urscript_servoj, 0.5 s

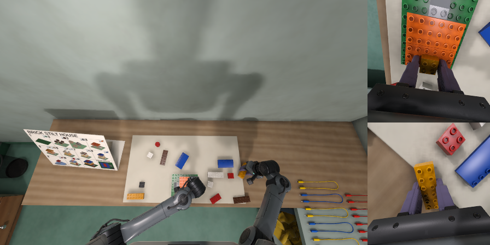R joints -9 -4 43 83 -53 -76 44, 274 -372 830, 0 19 -98, 58 80 16, 31. L joints -5 6 -63 88 11 -80 -39, 190 -54 860, 0 0 -100, 100 -2 0, 39. Torso joints 657. Base. Head 0 68. Camera 217 0 1765, 37 0 -93, 0 -100 0
servoj([-0.1577, -0.0667, 0.7423, 1.4471, -0.9270, -1.3194, 0.7672]) # right
rq_move(172) # right
servoj([-0.0906, 0.1055, -1.1031, 1.5382, 0.1883, -1.3998, -0.6739]) # left
rq_move(150) # left
set_torso([0.657])
set_base([0.000, 0.000, 0.0000])
set_head([-0.0012, 1.1870])

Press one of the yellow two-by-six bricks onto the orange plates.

servoj([-0.3606, -0.1048, 0.4709, 1.8563, -0.7388, -1.4635, 0.9773]) # right
rq_move(254) # right
servoj([-0.1663, 0.3076, -1.0656, 1.9294, 0.1937, -1.5787, -0.6885]) # left
rq_move(131) # left
set_base([0.000, 0.000, -0.0001])
set_head([0.0002, 1.1869])
